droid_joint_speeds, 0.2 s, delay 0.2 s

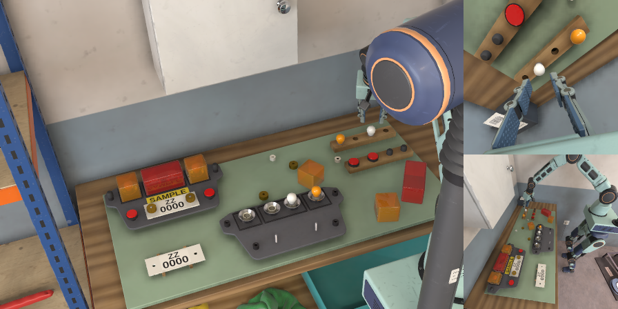R joints 19 53 11 79 -29 32 39, 692 -171 104, 29 -18 -94, 50 87 -1, 40. Torso joints 427. Base. Camera -565 561 1187, 74 -18 -64, -30 -95 -8

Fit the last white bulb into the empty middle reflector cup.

[0.00, 0.01, 0.00, 0.00, 0.00, 0.00, 0.00, 0.71, 0.000, 0.000, 0.000, 0.00]
